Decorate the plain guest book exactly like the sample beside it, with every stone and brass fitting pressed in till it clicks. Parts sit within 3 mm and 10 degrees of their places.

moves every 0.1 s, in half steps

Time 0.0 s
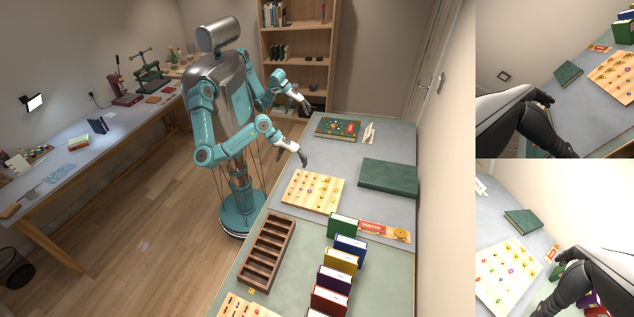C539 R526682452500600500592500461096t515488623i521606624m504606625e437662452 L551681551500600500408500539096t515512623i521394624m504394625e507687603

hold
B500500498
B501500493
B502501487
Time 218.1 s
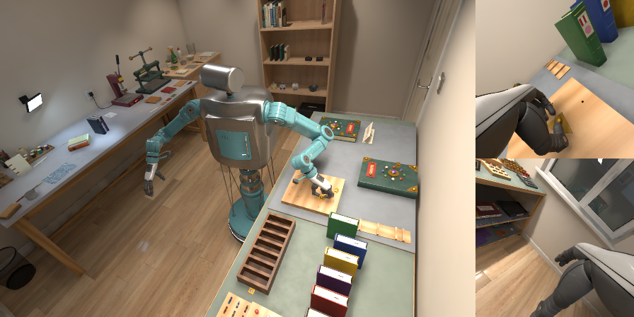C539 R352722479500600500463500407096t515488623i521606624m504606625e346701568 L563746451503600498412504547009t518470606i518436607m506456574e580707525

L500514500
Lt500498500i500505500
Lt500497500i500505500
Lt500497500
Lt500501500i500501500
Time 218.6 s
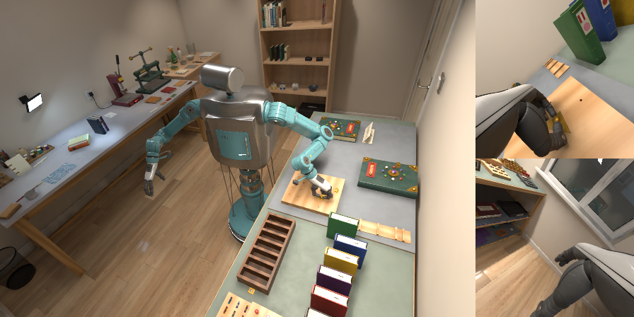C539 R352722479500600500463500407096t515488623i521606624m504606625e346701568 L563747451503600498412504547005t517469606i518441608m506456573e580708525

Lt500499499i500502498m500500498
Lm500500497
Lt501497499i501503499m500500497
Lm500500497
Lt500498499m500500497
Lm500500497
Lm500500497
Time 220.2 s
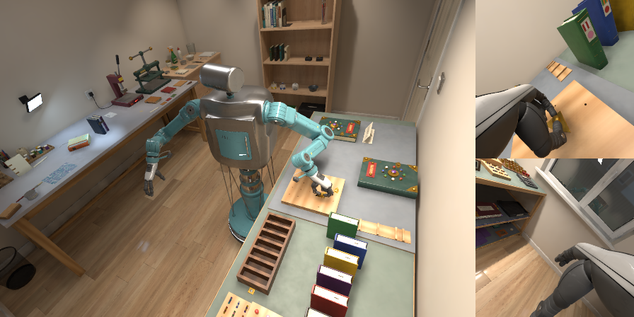C539 R352722479500600500463500407096t515488623i521606624m504606625e346701568 L563741451503600498413504549004t518467606i519441608m506456567e581706525

L540458515502540500500
L574460526502556502500
L600468534500568502500e477462641
L614480540500572500500e458478622
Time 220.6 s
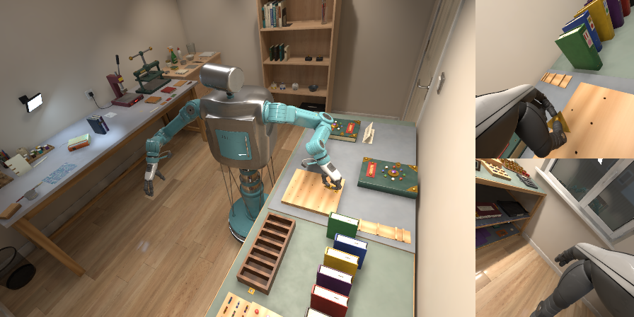C539 R352722479500600500463500407096t515488623i521606624m504606625e346702568 L577734456501600499437501578004t518467606i519441608m506456567e582696545

L614492540498570498500e474458592
L609498537498568498500e501430559
L607498535498564498500e513444522
L602498532498560498500e508494492
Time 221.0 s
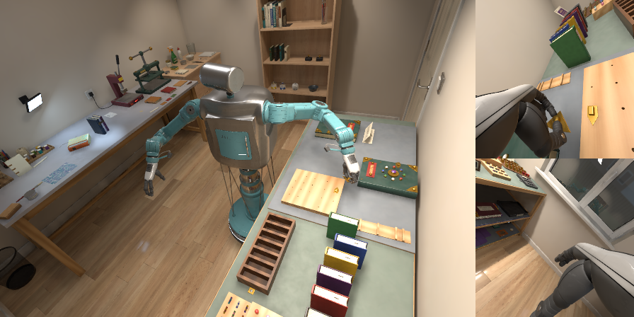C539 R352722479500600500463500407096t515488623i521606624m504606625e346701568 L601732464500600498481502598004t518467606i519441608m506456567e581686558

L593502528498558498500e506536464
L575508524500564500500e510550438
L558514520500568500500e521536423
L535516510500562500500e524510435
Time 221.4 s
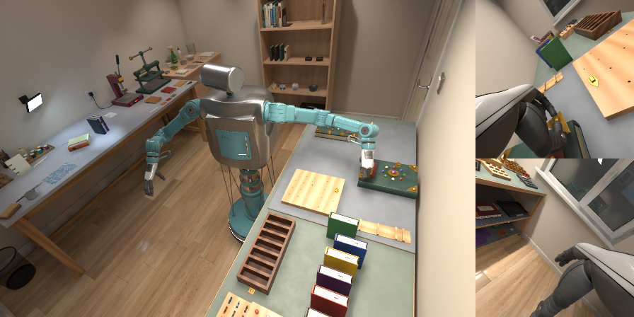C539 R352722479500600500463500407096t515488623i521606624m504606625e346701568 L618734469499600497525504597004t518467606i519441608m506456567e583693547

L517514504500546498500
L505508503500526498500
L500502502502510500500
hold
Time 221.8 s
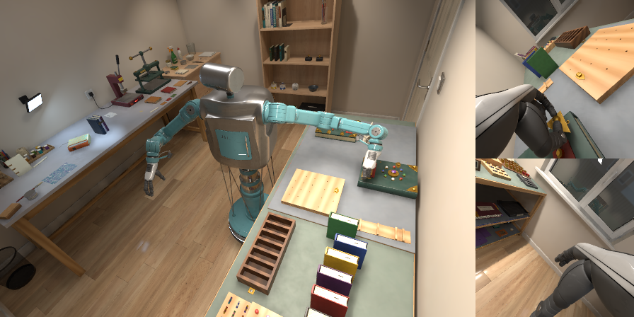C539 R352722479500600500463500407096t515488623i521606624m504606625e346701568 L620736469498600496546504588004t518467606i519441608m506456567e586693541

hold
Li500504498
hold
hold
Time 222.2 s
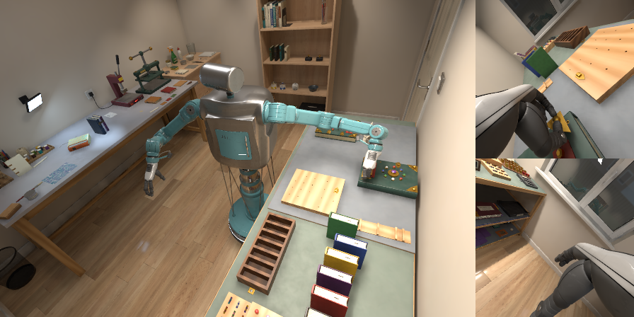C539 R352722479500600500463500407096t515488623i521606624m504606625e346701568 L620736469498600497546504589004t518467606i518441608m506456567e586692541

L492514502
L486524503
L488524503
L496518501
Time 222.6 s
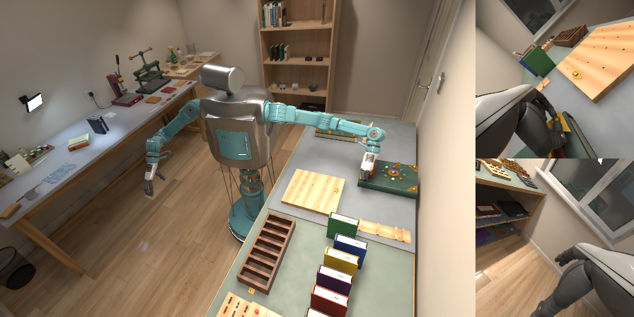C539 R352722479500600500463500407096t515488623i521606624m504606625e346701568 L618739470498600497546503589004t518467606i518441608m506456567e585694542

L500514500
L500512500
hold
hold
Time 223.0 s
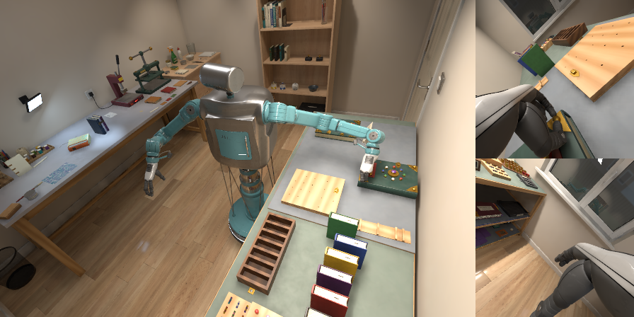C539 R352722479500600500463500407096t515488623i521606624m504606625e346701568 L618742470498600497546503589004t518467606i518441608m506456567e584695542

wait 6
L500502500t500499500i501502499
Lt500501500i500501500
Li500499500
L500500500t500502500i500498500
L500496500t500502500i500497500
L500490500t500503500i499497500
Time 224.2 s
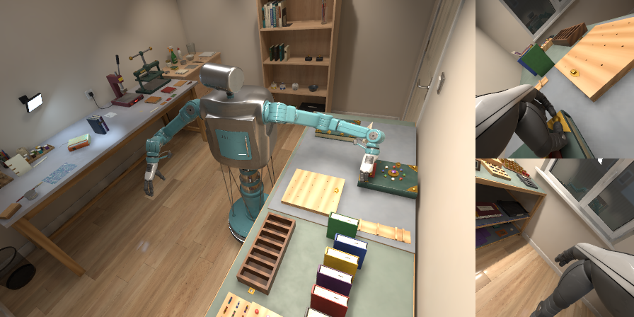C539 R352722479500600500463500407096t515488623i521606624m504606625e346701568 L618741470498600497546503589007t518469606i518439608m506456567e584695542

L500480500500502500500t499508501i498491499m500500503
L495472497t499507500i499491499m500500505
L477468489501500504500m500500506
L454468480504500509500
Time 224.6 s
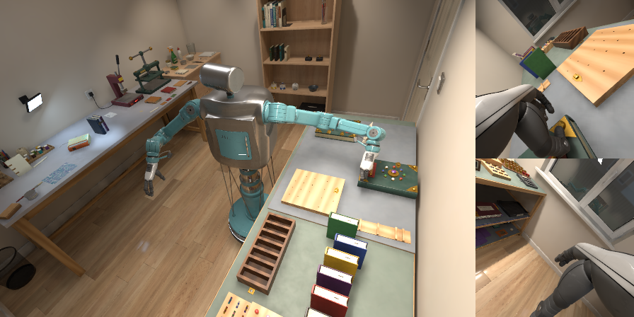C539 R352722479500600500463500407096t515488623i521606624m504606625e346701568 L617737469498600497547503588018t517476607i517431607m506457570e585694542

L427476469507500515500m500500503
L409486459511500520500
L401504455511500522500
L406520458509500523500
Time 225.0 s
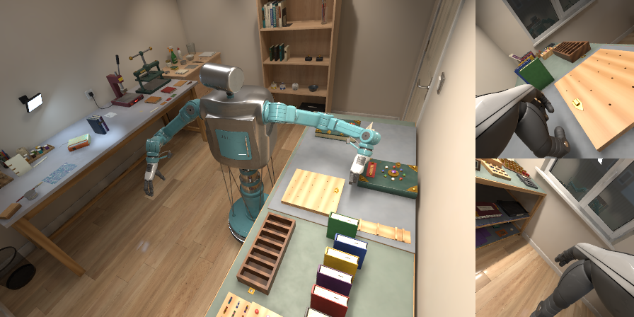C539 R352722479500600500463500407096t515488623i521606624m504606625e346701568 L597733462485599505546503589020t517477606i517429607m506457574e585695541

L432534471509500523500
L461540482509500521500
L486534491508500517500
L497522497505500513500
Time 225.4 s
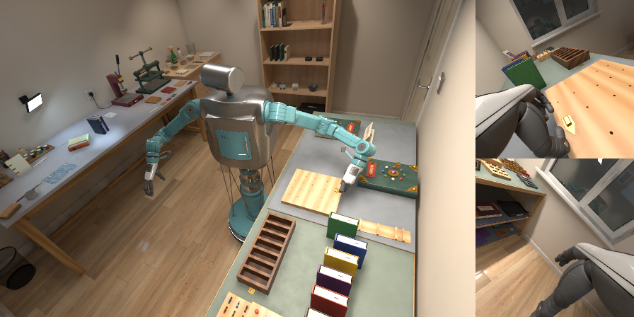C539 R352722479500600500463500407096t515488623i521606624m504606625e346701568 L587740458471595512546503589020t517477606i517429607m506457574e584698536

L500510500504500507500
hold
L500500500
hold
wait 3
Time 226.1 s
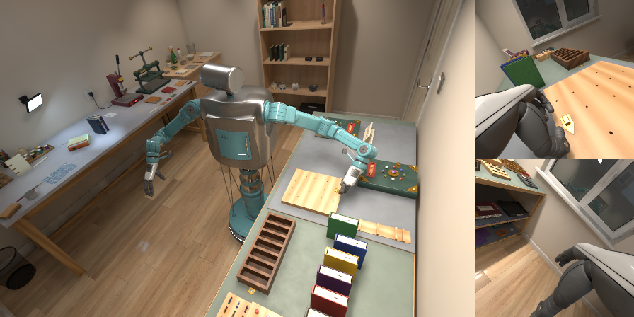C539 R352722479500600500463500407096t515488623i521606624m504606625e346701568 L587742458468594513546503589020t517477606i517429607m506457574e585699534

L493504504500504500500t500495500i500505500
L483510506500506500500e499498506
L479512507
L481512506t500498500i500505500
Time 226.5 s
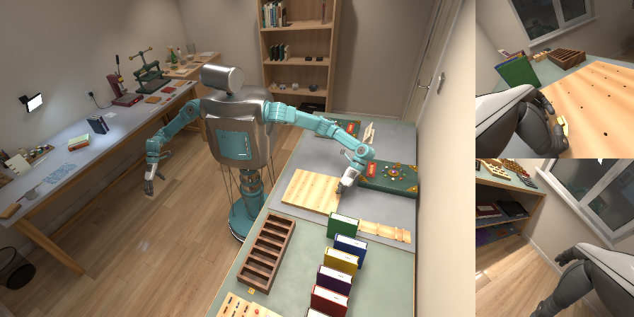C539 R352722479500600500463500407096t515488623i521606624m504606625e346701568 L583743459469594514548503588013t517473606i517434607m506457574e584698536

L488516503
L496520501t500498500i500505500
L500514500t500497500i500505500
Li501505500
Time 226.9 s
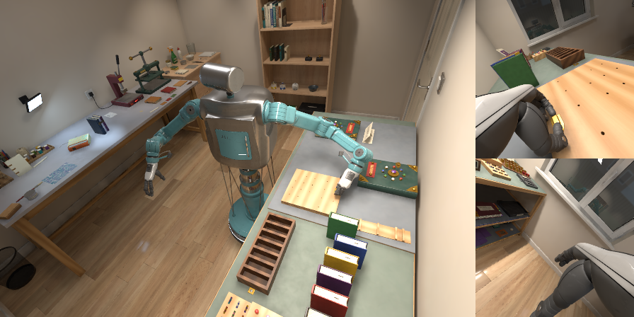C539 R352722479500600500463500407096t515488623i521606624m504606625e346701568 L582746459469594514548503588007t517470607i518439608m506457574e583700536

Lt501500500i500501500
Lt500499499i500502499m500500499
Lm500500497
Lt500497499i500503499
Lm500500497
Lm500500497
Lm500500497
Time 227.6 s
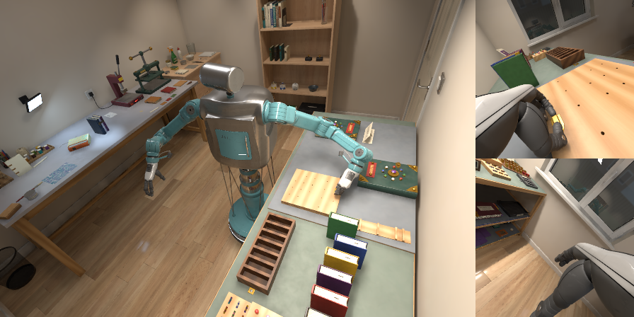C539 R352722479500600500463500407096t515488623i521606624m504606625e346701568 L582746459469594514548503588007t517469606i518439608m506456570e583700536

Li501504498m500500497
hold
hold
L500498500
L500496500
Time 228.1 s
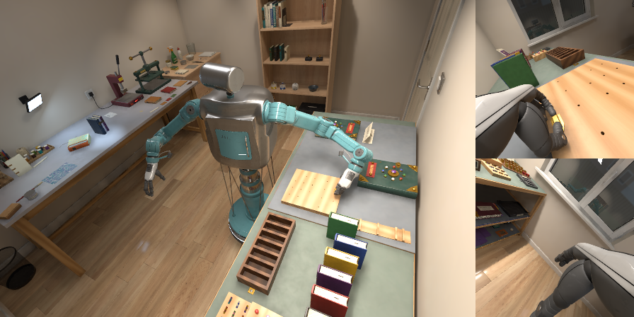C539 R352722479500600500463500407096t515488623i521606624m504606625e346701568 L582746459469594514548503588006t518469607i518439608m506456567e583700536

L500492500
L500488500
L500478500
L500470500500498500500
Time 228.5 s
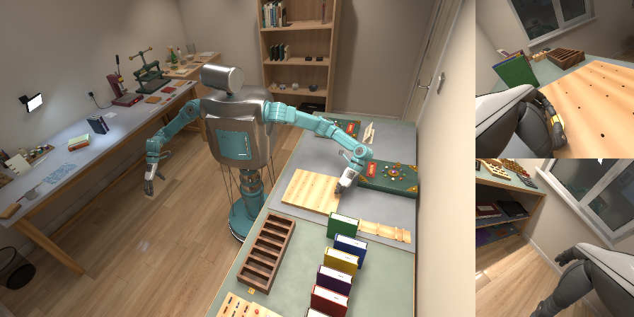C539 R352722479500600500463500407096t515488623i521606624m504606625e346701568 L583744459469594514548503588006t518469607i518439608m506456567e584699537

L510462506500484500500
L522458515500466500500
L537462526500446500500
L549468534500430500500
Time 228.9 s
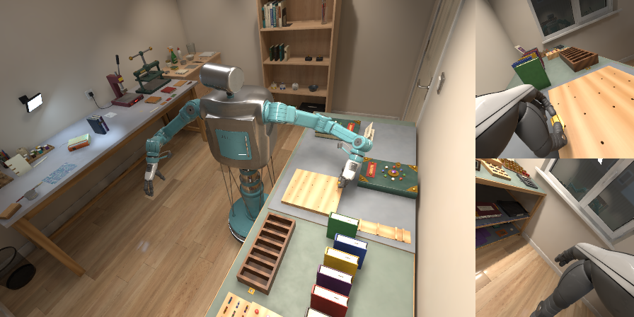C539 R352722479500600500463500407096t515488623i521606624m504606625e346701568 L587735462466594507527503596006t518469607i518439608m506456567e582698545

L554478541500422500500
L557486542498422500500e447518565
L559494542498422500500e442528552
L559498542500422500500e446526541
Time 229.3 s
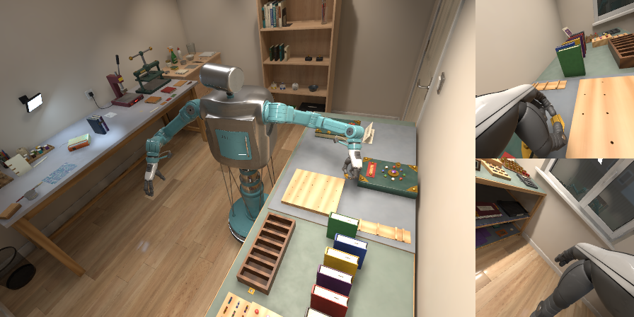C539 R352722479500600500463500407096t515488623i521606624m504606625e346701568 L599732469468594487471504596006t518469607i518439608m506456567e572701559

L557500542500422500500
L556500540500422500500
L556500540500420500500
L556500540500420500500
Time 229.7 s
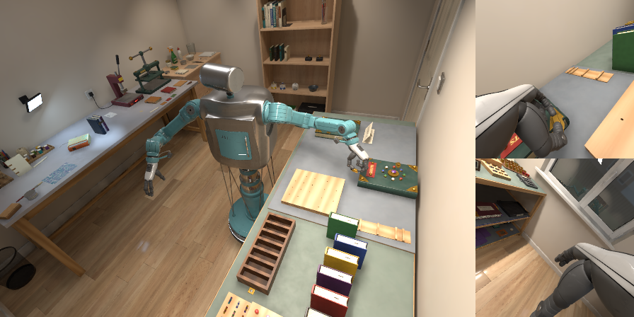C539 R352722479500600500463500407096t515488623i521606624m504606625e346701568 L612732477480594472423503564006t518469607i518439608m506456567e563705565

L554500541500422500500e474536483
L556500538500422500500e481540471
L556502537502420500500e493536463
L556502537502420500500
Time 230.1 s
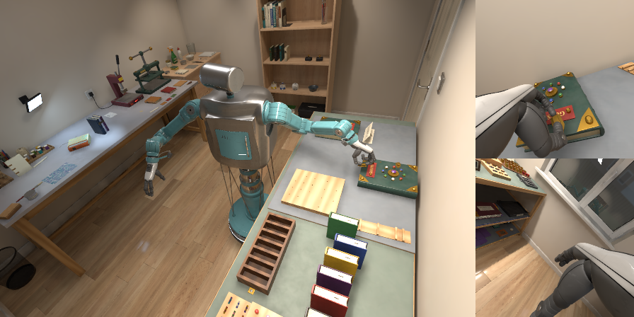C539 R352722479500600500463500407096t515488623i521606624m504606625e346701568 L625732485498594465401503512006t518469607i518439608m506456567e558712560

L556500537502420500500
L556500537502420500500
L555502535502420500500
L555504535502422500500e538506434
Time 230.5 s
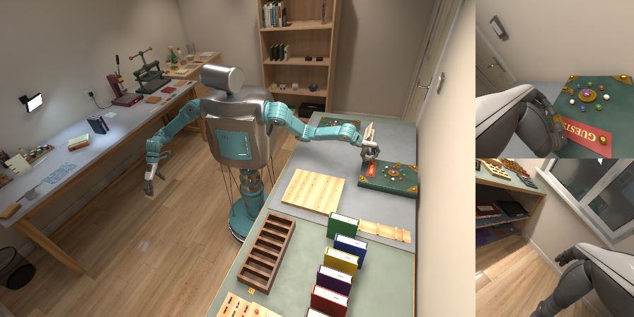C539 R352722479500600500463500407096t515488623i521606624m504606625e346701568 L637732493518594470410503456006t518469607i518439608m506456567e562717548

L552510529502422500500e542500431
L545514525500424500500e540496425
L528514514500436500500e532494433
L511512504502454502500
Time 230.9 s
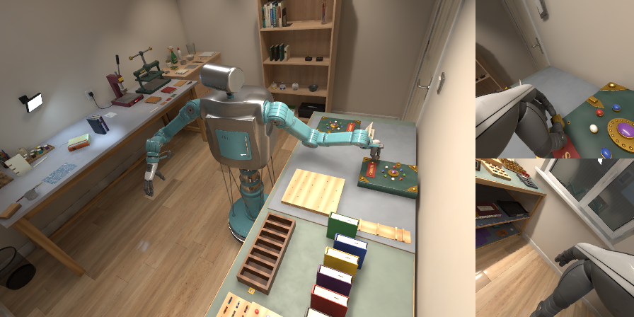C539 R352722479500600500463500407096t515488623i521606624m504606625e346701568 L647734499531594483445503417006t518469607i518439608m506456567e569717534

L502506500502474502500
hold
L500500500
hold
hold
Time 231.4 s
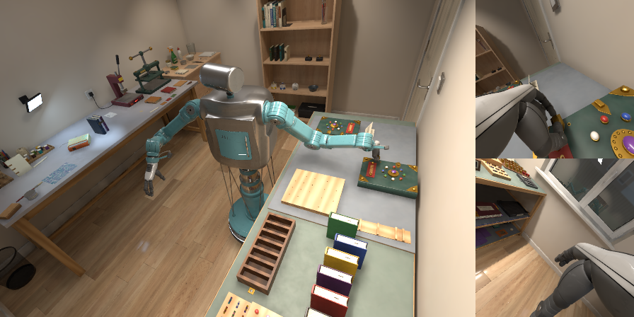C539 R352722479500600500463500407096t515488623i521606624m504606625e346701568 L647735499532594487455503411006t518469607i518439608m506456567e571716530

hold
hold
L517512494500506500500
L532524489500510500500
L526524490
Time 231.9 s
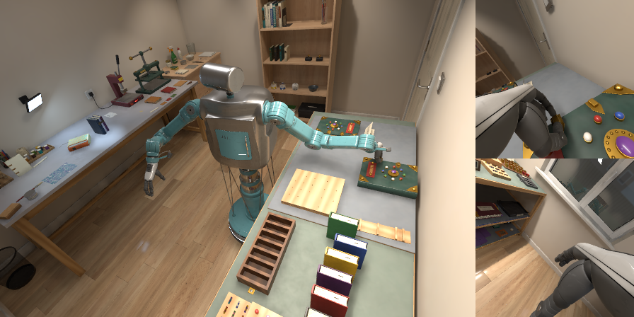C539 R352722479500600500463500407096t515488623i521606624m504606625e346701568 L651738498531594486451503413006t518469607i518439608m506456567e571716529

L509518496
L500512500
L498510500
L500508500
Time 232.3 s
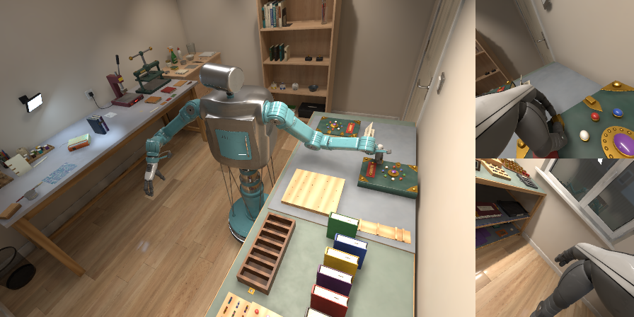C539 R352722479500600500463500407096t515488623i521606624m504606625e346701568 L652741498531594486451503413006t518469607i518439608m506456567e571716529

hold
hold
hold
Lt500500499i500502499
L500502500t501500500i500501500
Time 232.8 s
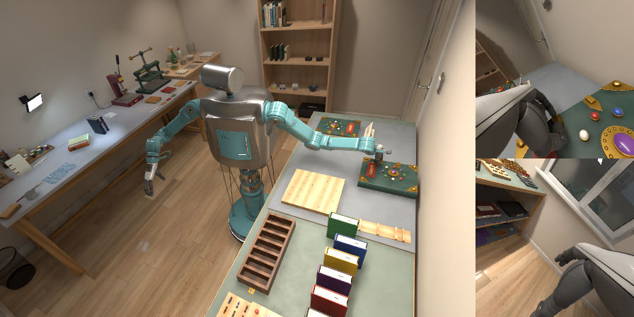C539 R352722479500600500463500407096t515488623i521606624m504606625e346701568 L652741498531594486451503413007t518469606i518439608m506456567e571716529

L500500500t500501500i500499500
Lt500502500i500498500
L500496500t500503500i500497500
L500492500t500503500i500497500
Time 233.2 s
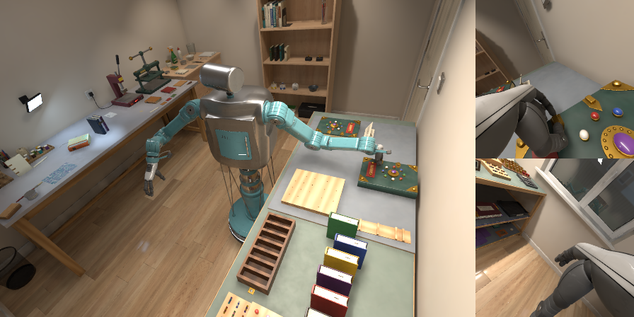C539 R352722479500600500463500407096t515488623i521606624m504606625e346701568 L652741498531594486451503413010t518471606i518437608m506456567e571716529

L500484500t499503500i499495500m500500503
L500478500500502500500i499497500m500500505
L502476500504514501500m500500505
L502476500509528504500m500500504
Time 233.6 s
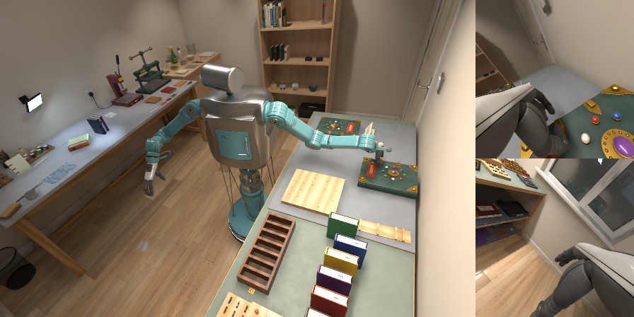C539 R352722479500600500463500407096t515488623i521606624m504606625e346701568 L652737497530594486447504415014t517474606i517433608m506457572e572715529

L502476500513544505500e508482543
L502476500518556506500
L500478502522564505500
L500478500523566503500m500500501
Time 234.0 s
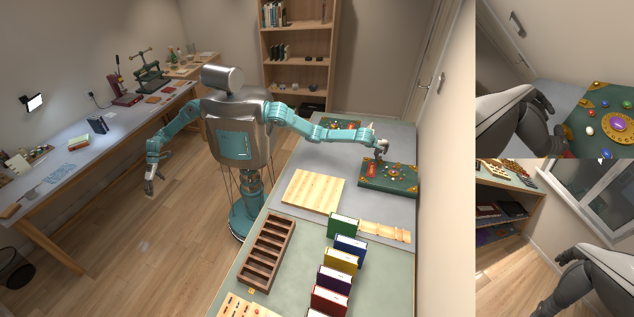C539 R352722479500600500463500407096t515488623i521606624m504606625e346701568 L652732498522597488419511442015t517474606i517433608m506457574e573711539

L500478500522566499500
L500476500519566496500e496468563
L498476500519566494500e492466565
L496478501519564492500e491466559
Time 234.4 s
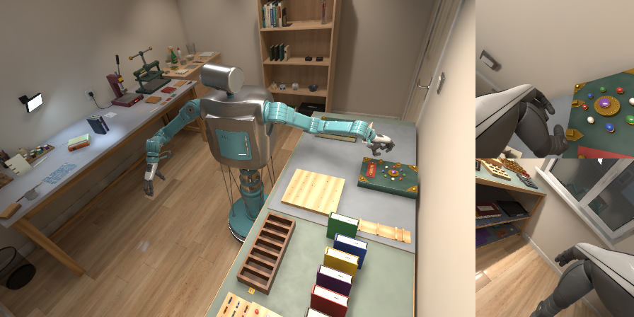C539 R352722479500600500463500407096t515488623i521606624m504606625e346701568 L652727498520598494403519488015t517474606i517433608m506457574e572705552

L496480501514552491500e489472550
L495482503511538493500
L497490503505522497500
hold
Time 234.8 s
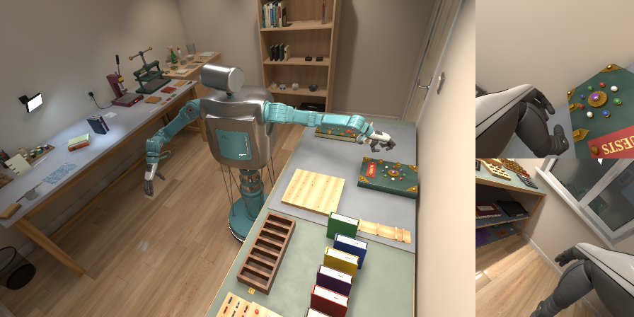C539 R352722479500600500463500407096t515488623i521606624m504606625e346701568 L651724498523597496405524518015t517474606i517433608m506457574e571700560

hold
hold
hold
Lt504498501i500497502m500500501
Lt525485503i499483509m499501515
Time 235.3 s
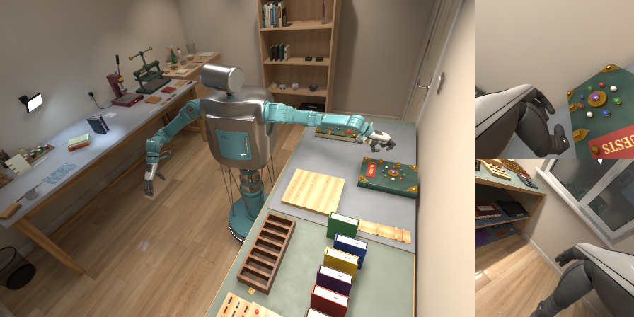C539 R352722479500600500463500407096t515488623i521606624m504606625e346701568 L651724498524597495405524519014t520473607i517431610m506457575e571700561

Lt543467496i501457508m497471545
Lt544451482i504435490m497419544
Lt523444469i507449484m499398513
Lt497450468i509473485m501424486
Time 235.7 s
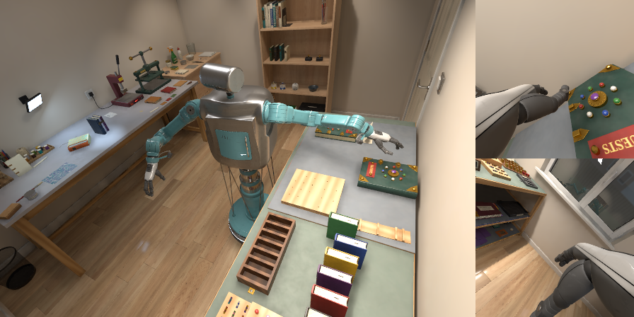C539 R352722479500600500463500407096t515488623i521606624m504606625e346701568 L651724498523597495405524519036t570417587i521365605m503369620e571700560

Lt487469480i506491492
Lt490489494i502500500m500493494
Lt496506507i495521517m499521512
Lt495521513i491555527m499569514
